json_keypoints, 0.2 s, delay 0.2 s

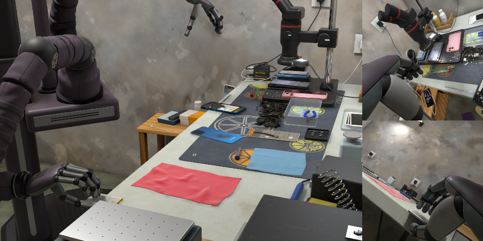R -17 -746 4, 76 -30 -57, 53 -22 82, 30, tips 15 19 140, 21 64 140, 4 64 140, -12 65 136, -27 68 121. L 552 -111 266, 0 0 -100, -100 0 0, 114, tips 15 24 137, 21 -109 141, 4 -109 141, -13 -110 136, -28 -111 118. Camera -153 -1778 564, 32 88 -34, 94 -35 -3
{"right": {"points": [-108.6, -709.4, 73.3, -30.7, -740.6, -16.0, -4.1, -751.3, 24.8], "thumb": [15.1, 19.4, 140.0], "index": [21.0, 64.2, 140.3], "middle": [4.0, 64.4, 140.2], "ring": [-12.5, 65.0, 136.0], "little": [-27.3, 68.1, 120.9]}, "left": {"points": [552.3, -110.8, 386.3, 485.3, -110.6, 266.3, 619.5, -110.7, 266.4], "thumb": [15.0, 24.4, 137.4], "index": [21.1, -109.2, 140.6], "middle": [4.0, -109.3, 140.5], "ring": [-12.6, -110.0, 135.9], "little": [-28.1, -111.1, 118.1]}}

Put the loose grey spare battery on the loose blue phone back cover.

{"right": {"points": [-102.7, -711.7, 73.4, -23.2, -743.7, -13.3, -0.2, -753.0, 21.9], "thumb": [15.1, 25.4, 139.0], "index": [21.0, 60.2, 140.3], "middle": [4.0, 60.4, 140.2], "ring": [-12.5, 60.0, 136.0], "little": [-27.3, 63.1, 120.9]}, "left": {"points": [552.2, -110.9, 386.4, 485.2, -110.8, 266.3, 619.4, -110.8, 266.4]}}
